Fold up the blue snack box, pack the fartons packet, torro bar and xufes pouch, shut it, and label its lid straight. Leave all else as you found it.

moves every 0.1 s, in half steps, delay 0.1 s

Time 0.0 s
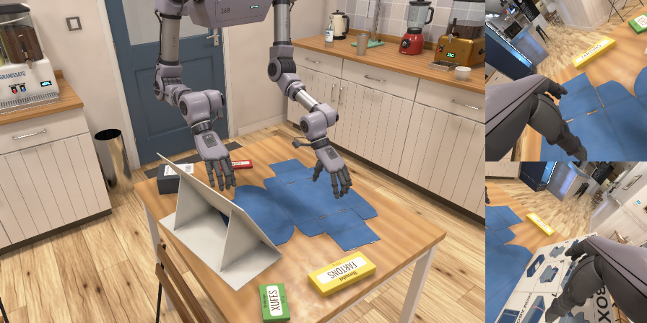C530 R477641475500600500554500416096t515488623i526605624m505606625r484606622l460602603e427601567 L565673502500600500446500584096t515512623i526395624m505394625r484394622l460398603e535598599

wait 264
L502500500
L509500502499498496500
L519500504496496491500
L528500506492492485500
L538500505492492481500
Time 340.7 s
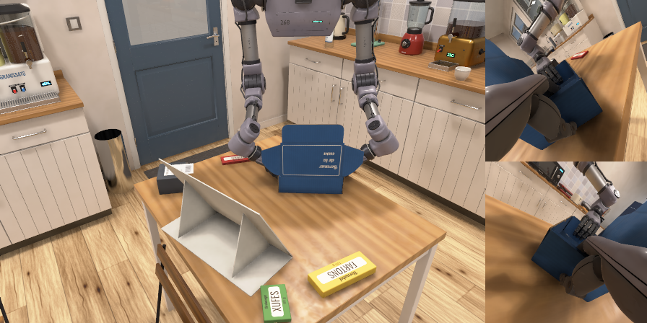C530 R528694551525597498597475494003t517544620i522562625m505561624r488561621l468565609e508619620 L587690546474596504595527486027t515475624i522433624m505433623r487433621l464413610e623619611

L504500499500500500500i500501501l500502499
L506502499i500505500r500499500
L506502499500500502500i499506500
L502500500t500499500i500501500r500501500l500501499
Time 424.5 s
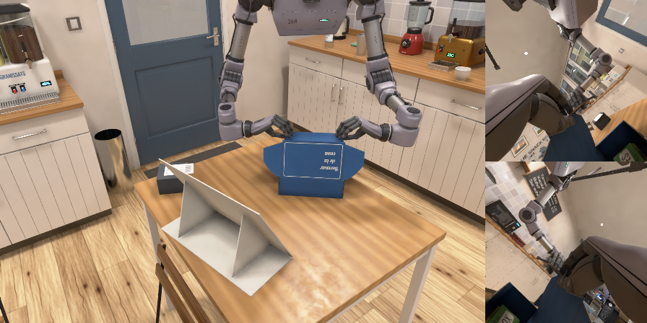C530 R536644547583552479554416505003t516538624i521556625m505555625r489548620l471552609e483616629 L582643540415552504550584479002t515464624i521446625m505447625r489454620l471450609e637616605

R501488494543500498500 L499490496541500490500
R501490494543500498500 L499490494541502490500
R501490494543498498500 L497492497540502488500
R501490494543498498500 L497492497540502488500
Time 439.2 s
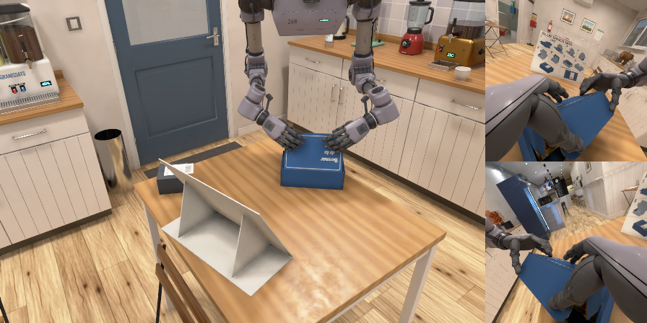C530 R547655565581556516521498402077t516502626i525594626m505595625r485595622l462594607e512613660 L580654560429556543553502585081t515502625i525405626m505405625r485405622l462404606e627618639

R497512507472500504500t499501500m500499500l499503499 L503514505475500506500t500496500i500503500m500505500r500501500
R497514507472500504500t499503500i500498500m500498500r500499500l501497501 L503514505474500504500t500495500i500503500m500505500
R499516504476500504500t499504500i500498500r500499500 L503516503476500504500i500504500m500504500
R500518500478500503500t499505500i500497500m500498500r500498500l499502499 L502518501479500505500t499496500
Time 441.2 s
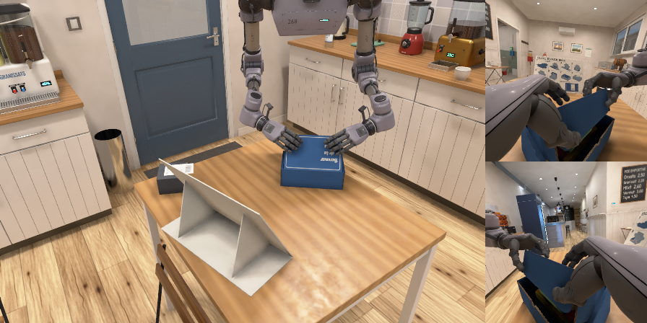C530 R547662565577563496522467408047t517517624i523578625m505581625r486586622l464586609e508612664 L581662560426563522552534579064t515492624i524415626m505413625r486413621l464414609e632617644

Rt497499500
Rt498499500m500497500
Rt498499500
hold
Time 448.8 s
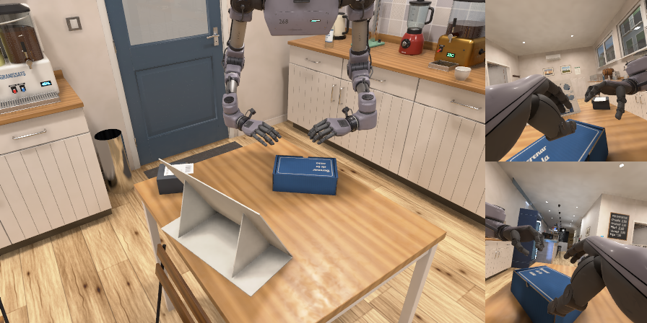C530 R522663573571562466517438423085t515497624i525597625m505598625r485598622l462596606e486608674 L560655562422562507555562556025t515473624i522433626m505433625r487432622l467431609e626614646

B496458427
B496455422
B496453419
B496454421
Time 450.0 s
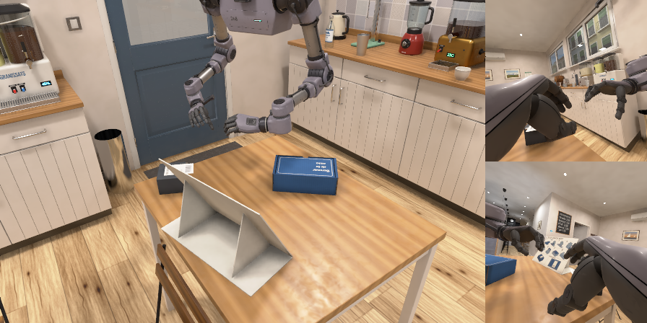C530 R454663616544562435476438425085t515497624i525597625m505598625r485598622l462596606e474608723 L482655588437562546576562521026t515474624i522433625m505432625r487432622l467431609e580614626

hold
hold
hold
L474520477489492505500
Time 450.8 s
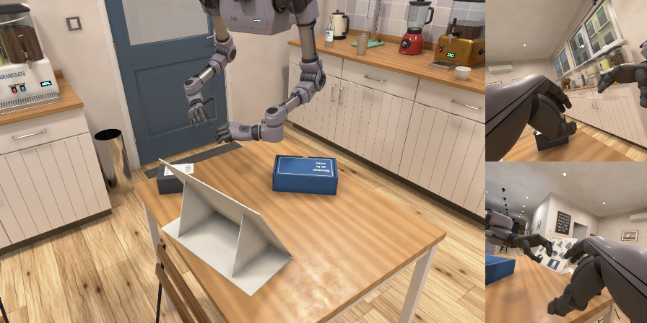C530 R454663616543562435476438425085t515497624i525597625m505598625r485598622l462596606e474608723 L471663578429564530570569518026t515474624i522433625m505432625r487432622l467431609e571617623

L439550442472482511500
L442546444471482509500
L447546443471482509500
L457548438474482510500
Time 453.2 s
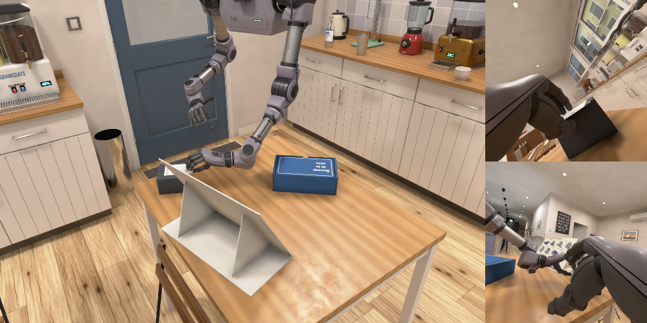C530 R454663616543562435476438425085t515497624i525597625m505598625r485598622l462596606e474608723 L441680553419558492557582505017t515470624i522439626m505438625r488438622l469437609e538617595

Lt500497500i499506499m500505500r500505500l501505500
Lt500497500i499506499m500505500r500505500l501505500
Lt500496500i499506500m500505500r500505500l501505500
Lm500505500r500505500l501506500
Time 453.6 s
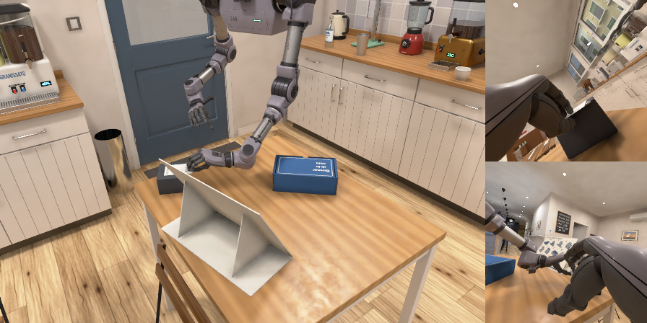C530 R454663616543562435476438425085t515497624i525597625m505598625r485598622l462596606e474608723 L441680553419557492557582505007t515467624i521446625m505444625r488444622l470443610e538617595

Lt500496500i500499500m500505500r500504500l501504500
Lt500495500m500501500
hold
Lt500497499i500504499m500503499r500503500l500502500
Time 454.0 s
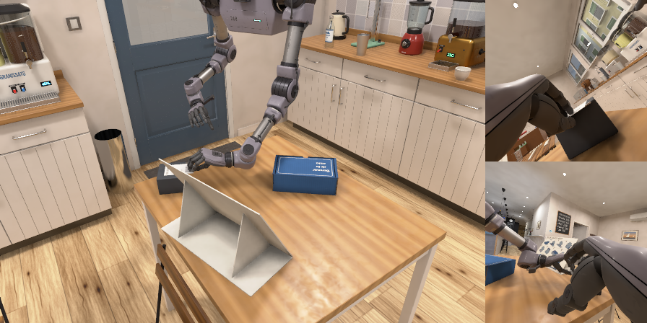C530 R454663616544562435476438425085t515497624i525597625m505598625r485598622l462596606e474608723 L442680553418557492557582505004t515465625i521446626m505446626r489449622l471448610e538617595

Lt501493498i499507499m500505498r500505500l501504500
Lr500502499
Lt501491497i500504499r500502499
Lr500503499
L502500501r500501500
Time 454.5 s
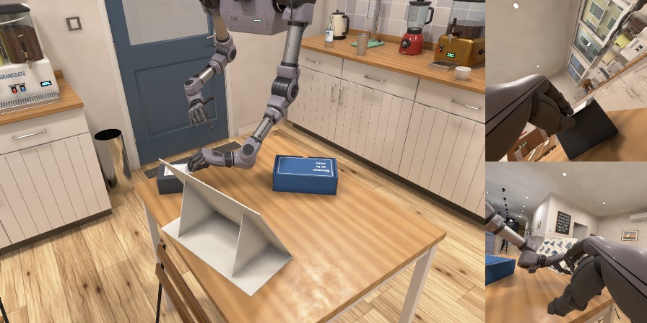C530 R454663616543562435476438425085t515497624i525597625m505598625r485598622l462596606e474608723 L442680553418557492557582505002t515465625i521448626m505447626r489450622l472452610e538617595

L523484503t501491497i500504498r500502499
L546464504t501491497i500505498r500503499
L563448506t501491497i499507497m500504498
L557438507t501491497
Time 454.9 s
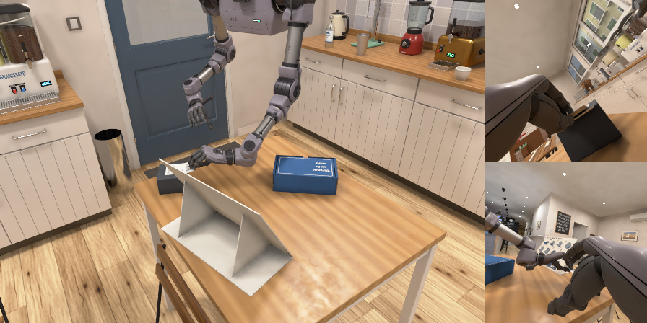C530 R453662616543562435476438425085t515497624i525597625m505598625r485598622l462596606e474608723 L445676553418557492557582505000t515461623i521448625m505448625r489451622l472452610e544619600

L534428504
L525424502r500501500
L523422501
L521428501
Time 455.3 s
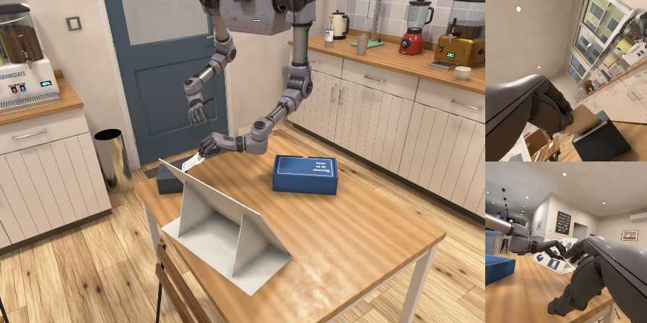C530 R454663616544562435476438425085t515497624i525597625m505598625r485598622l462596606e474608723 L454662554419558492558582505000t515460623i521449625m505448625r489453621l472452610e556620611

L513452501
hold
hold
hold
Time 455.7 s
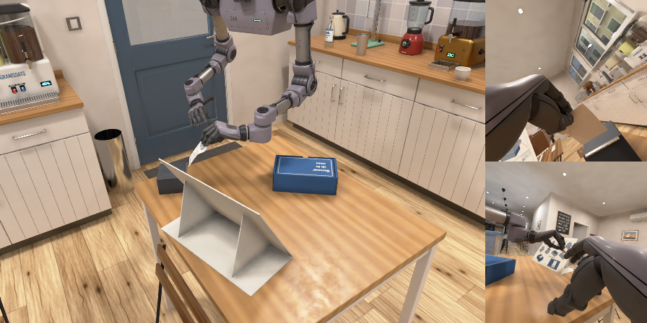C530 R454663616544562435476438425085t515497624i525597625m505598625r485598622l462596606e474608723 L457652555419558492558582505000t515460623i521449625m505448625r489454621l472452610e561619615

hold
hold
hold
L502500500
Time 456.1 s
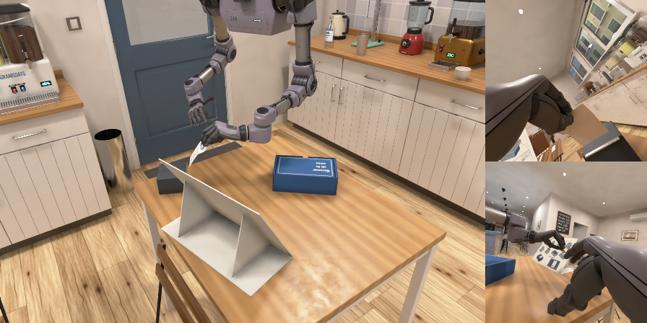C530 R454663616543562435476438425085t515497624i525597625m505598625r485598622l462596606e474608723 L457652555419558492557582505000t515460623i521449625m505448625r489454621l472452610e560619615

hold
hold
hold
B499500500
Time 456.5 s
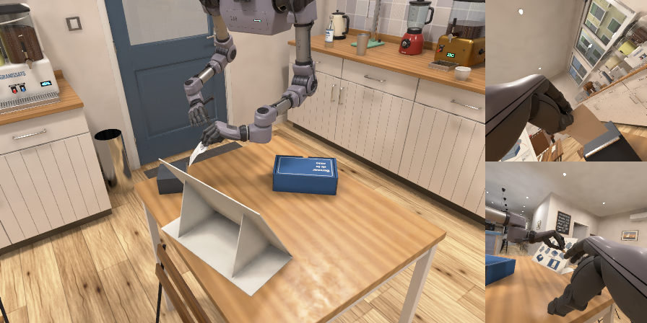C530 R454663616543562435476438425085t515497624i525597625m505598625r485598622l462596606e474608723 L457652554419557492557582505000t515460623i521449625m505448625r489454621l472452610e561619615

B493501495
B483501486
L503502503 B470502475
B457503466
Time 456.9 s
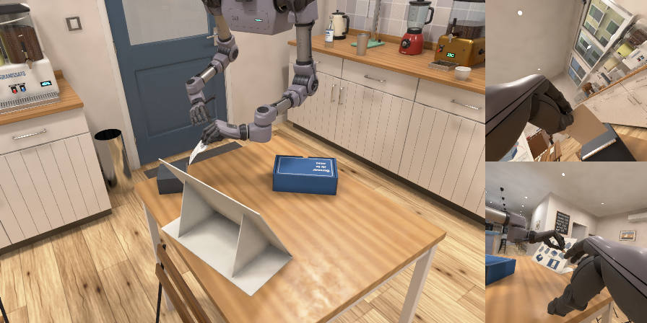C530 R455662620542562434475438426085t515497624i525597625m505598625r485598622l462596606e477608726 L458652559418557494557582504000t515460623i521449625m505448625r489454621l472452610e562619616

B447504458
B439505451
B434505447
B433505447
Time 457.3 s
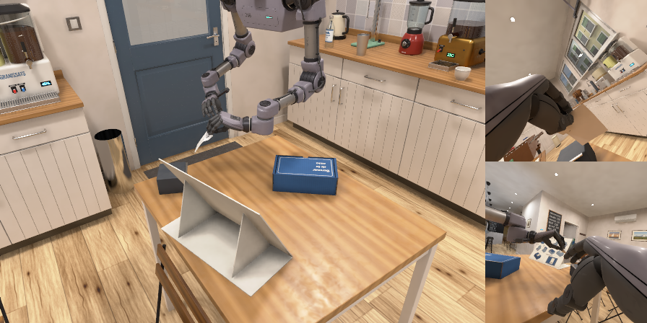C530 R468663645533562429465438429085t515497624i525597625m505598625r485598622l462596606e500608745 L462652583418558504557582497000t515460623i521449625m505448625r489454621l472452610e571619626

B433506447
B438506449
B442505453
B451504460
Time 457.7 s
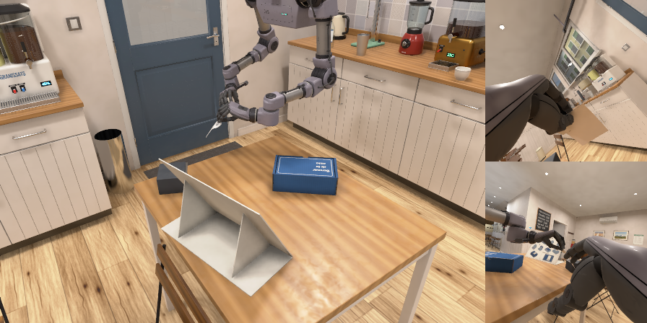C530 R486663671522562425455438435085t515497624i525597625m505598625r485598622l462596606e533608765 L471652611420558516556582488000t515460623i521449625m505448625r489454621l472452610e586619637

B461502469
B473501478
B486501488
hold
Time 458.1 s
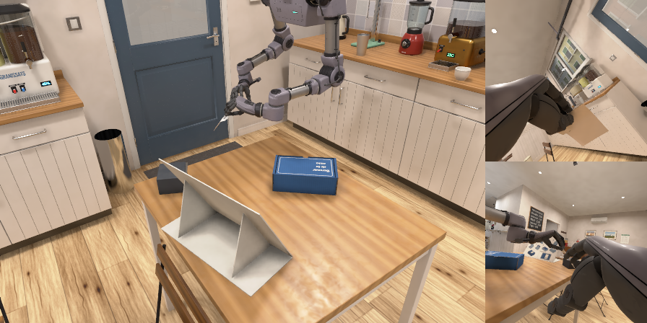C530 R498663684516562423450438439085t515497624i525597625m505598625r485598622l462596606e556608776 L478653626422558523555582484000t515460623i521449625m505448625r489454621l472452610e596619643

hold
hold
hold
hold
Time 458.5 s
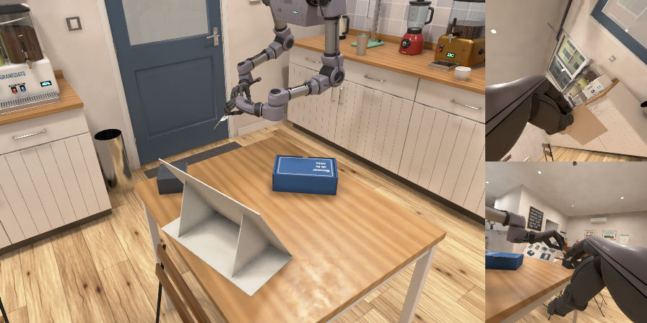C530 R497663684516562423450438440085t515497624i525597625m505598625r485598622l462596606e557608776 L478652626422557523555582483000t515460623i521449625m505448625r489454621l472452610e596619643

hold
L501496494500498500500
L506474466500486500500
L511452434500474500500
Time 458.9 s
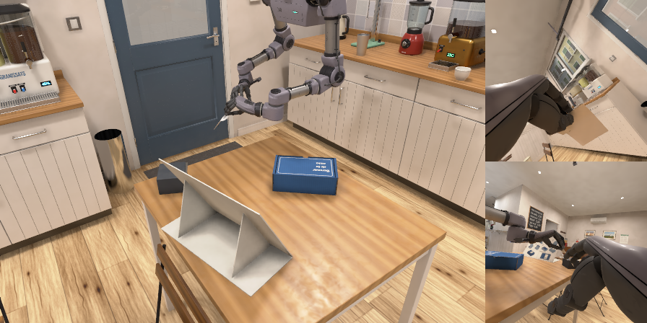C530 R498663684516562423450438440085t515497624i525597625m505598625r485598622l462596606e557608776 L478652625421557522555582484000t515460623i521449625m505448625r489454621l472452610e596619643

L514438419500468500500
L513436417500466500500
L511434415498464500500
L511436415498464500500
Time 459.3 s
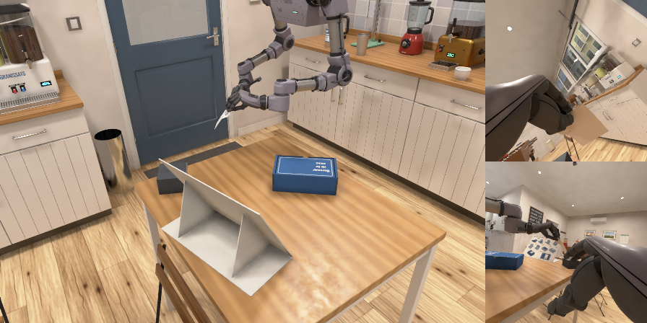C530 R498663684516562423450438440085t515497624i525597625m505598625r485598622l462596606e557608776 L481639608419558505558581497000t515460623i521449625m505448625r489454621l472452610e604618640

L510434413498462500500m500504498
L511434415500462500500
L510434413500462500500
L510434413498464500500
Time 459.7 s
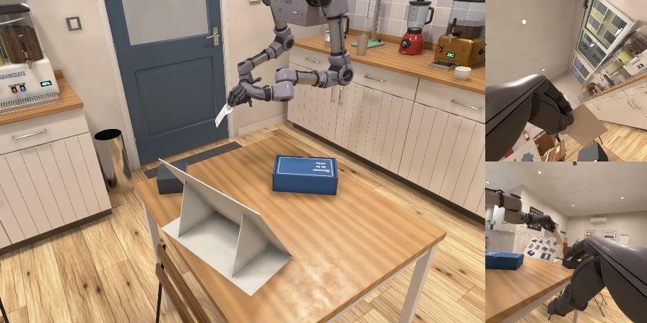C530 R498663684516562423450438440085t515497624i525597625m505598625r485598622l462596606e557608776 L483626590420559484557581511000t515460623i521449625m505449625r489454621l472452610e605618641

L510434413498464500500
L510434413498462500500
L512442421498464500500
L514448427498464500500
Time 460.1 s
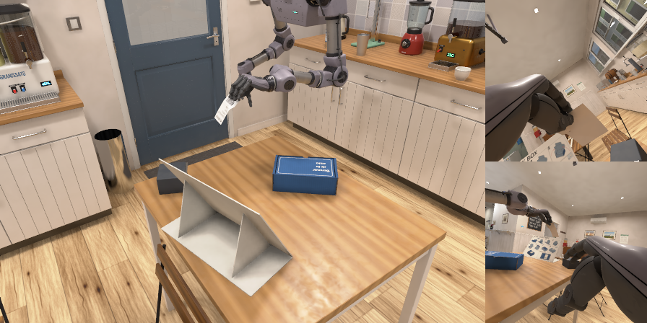C530 R498663684516562423450438440085t515497624i525597625m505598625r485598622l462596606e557608776 L486613571427559466553581524000t515460623i521449625m505449625r489454621l472452610e599619640

L518466444498470500500
L516490474499480502500
L519508492498486500500
L518514498500490500500e542488461
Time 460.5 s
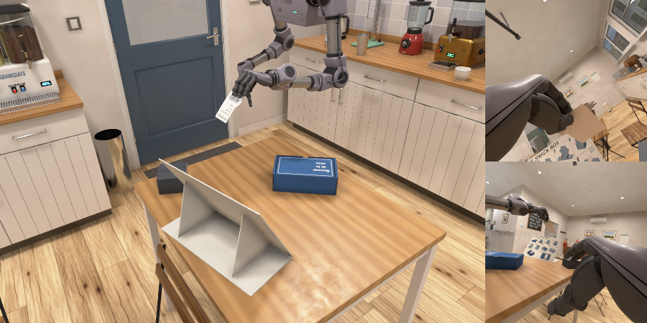C530 R498663684516562423450438440085t515497624i525597625m505598625r485598622l462596606e557608776 L490608561434558453548581533000t515460623i521449625m505449625r489454621l472452610e598619635

L518512496500492500500e545486456
L519514495500492500500e539488466
L519512495500490502500
L525518494500488502500
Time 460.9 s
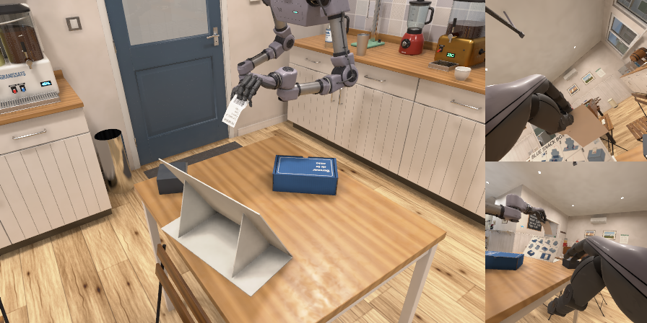C530 R498663684516562423450438440085t515497624i525597625m505598625r485598622l462596606e557608776 L494611560437558448546581535000t515460623i521449625m505449625r489454621l472452610e606616628

L547534491500480500500
L571554489500472500500
L584564490500468500500
L584566490498468500500
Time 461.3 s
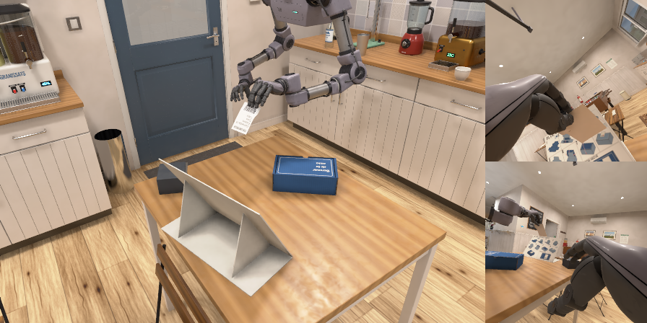C530 R498663684516562423450438440085t515497624i525597625m505598625r485598622l462596606e557608776 L506620558446558439540582542000t515460623i521449625m505449625r489454621l472452610e615614627

L582564489500468500500
L584566489500466500500
L584566489500466500500
L582566489500466498500
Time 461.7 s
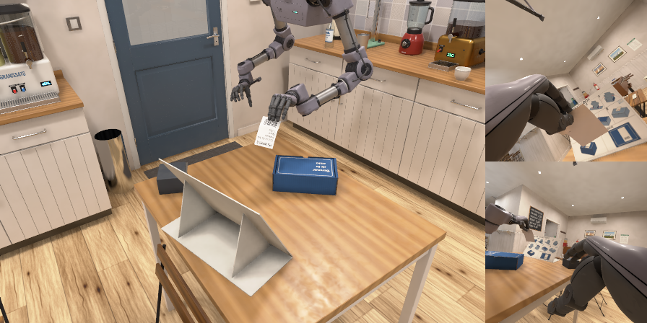C530 R498663684516562423450438440085t515497624i525597625m505598625r485598622l462596606e557608776 L524633556461557428528582550000t515460623i521449625m505449625r489454621l472452610e623611632

L584566489500466498500
L584566489500466500500
L583566487500464500500
L575560488501468498500
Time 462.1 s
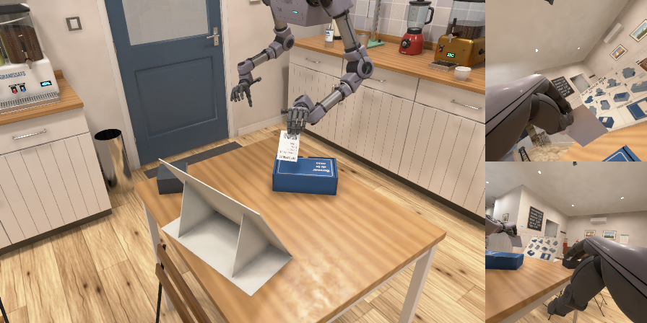C530 R498663684516562423450438440085t515497624i525597625m505598625r485598622l462596606e557608776 L542646553479557420516582555000t515460623i521449625m505449625r489454621l472452610e625611636

L546538493501480498500
hold
hold
L498500499500498500500
